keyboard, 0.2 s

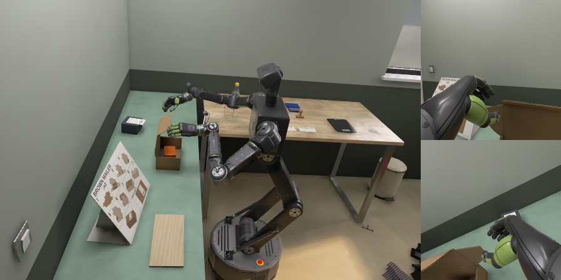R -194 905 1915, -35 47 -81, -92 0 40, 36, tips 15 21 124, 21 72 125, 4 72 125, -13 73 121, -28 75 110. L -129 868 1555, -78 56 29, 62 58 54, 37, tips 15 -21 124, 21 -75 126, 4 -73 125, -13 -73 122, -27 -78 109. Base. Camera 1130, 5 50 86, 100 -9 0

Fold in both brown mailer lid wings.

R> a3 f3 s4 q1 x1 L> a4 r5 s23 i7 l3 x1 thumb 0 3 0 index 0 3 0 middle -1 0 0
